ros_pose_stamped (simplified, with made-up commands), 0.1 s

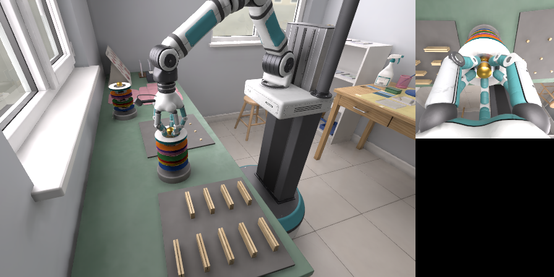R 621 182 211, 0 -1 -100, -83 -55 0, 36, tips 0 -26 147, 24 -7 146, 15 21 146, -16 21 146, -25 -8 146. Base. Camera 719 864 606, -29 -79 -54, -94 33 2
pose: {position: {x: 0.6212, y: 0.1821, z: 0.2110}, orientation: {x: 0.881, y: -0.473, z: 0.002, w: 0.002}}
gripper: {position: 0.0360}
thumb: {thumb_x: 0.0000, thumb_y: -0.0263, thumb_z: 0.1466}
index: {index_x: 0.0243, index_y: -0.0072, index_z: 0.1464}
middle: {middle_x: 0.0149, middle_y: 0.0209, middle_z: 0.1461}
ring: {ring_x: -0.0156, ring_y: 0.0208, ring_z: 0.1464}
little: {little_x: -0.0254, little_y: -0.0082, little_z: 0.1461}
base: {forward: 0.0000, left: 0.0000, turn_left: 0.000}

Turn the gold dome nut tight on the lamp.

pose: {position: {x: 0.6211, y: 0.1824, z: 0.2111}, orientation: {x: 0.881, y: -0.473, z: 0.002, w: 0.002}}
gripper: {position: 0.0386}
thumb: {thumb_x: 0.0000, thumb_y: -0.0278, thumb_z: 0.1468}
index: {index_x: 0.0262, index_y: -0.0078, index_z: 0.1468}
middle: {middle_x: 0.0162, middle_y: 0.0226, middle_z: 0.1464}
ring: {ring_x: -0.0165, ring_y: 0.0225, ring_z: 0.1464}
little: {little_x: -0.0264, little_y: -0.0082, little_z: 0.1461}
base: {forward: -0.0001, left: 0.0002, turn_left: 0.000}
